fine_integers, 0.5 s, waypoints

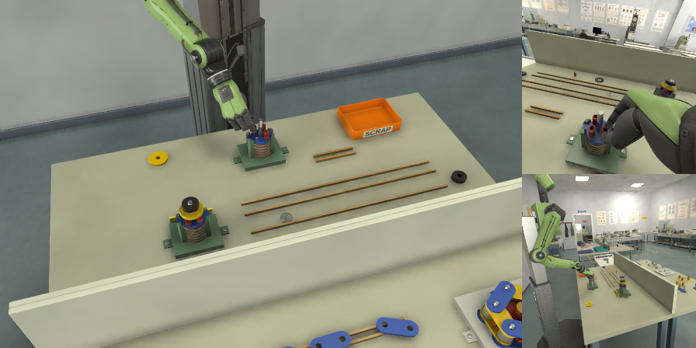R 275 -201 905, 23 36 -91, 86 -51 2, 1, tips 15 36 125, 16 60 126, 6 44 68, -10 42 60. Base. Camera 1056 -812 1749, -54 44 -72, 64 77 -1
27514,-20096,90525,-25041,-14369,-5682,130,1531,3581,12455,1602,6000,12575,627,4422,6754,-976,4192,6021,0,0,0

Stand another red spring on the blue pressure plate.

27530,-20136,90061,-25034,-14371,-5668,323,1546,3361,12454,1609,6149,12555,623,4425,6770,-973,4190,6030,2,0,0
